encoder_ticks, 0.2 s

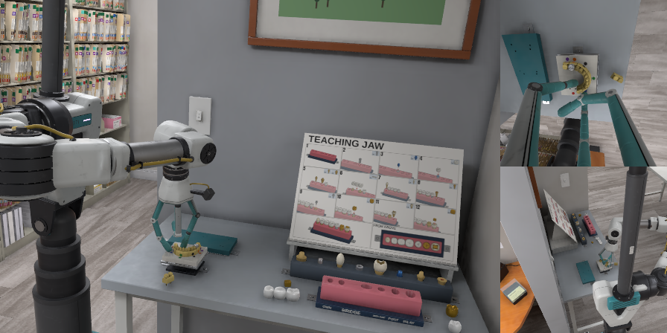R joints 104 45 -98 116 -81 79 6, 421 -69 59, -5 14 -99, -44 -89 -10, 39, tips 0 -20 199, -35 -20 145, -15 9 200. Torso joints 268. Camera 881 -980 579, -28 92 -28, 95 31 6
3228,2559,936,3367,1124,2949,2115,39,0,-20,199,-35,-20,145,-15,9,200,268

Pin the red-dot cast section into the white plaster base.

3233,2561,940,3371,1130,2955,2117,39,0,-20,199,-34,-20,146,-15,9,200,268
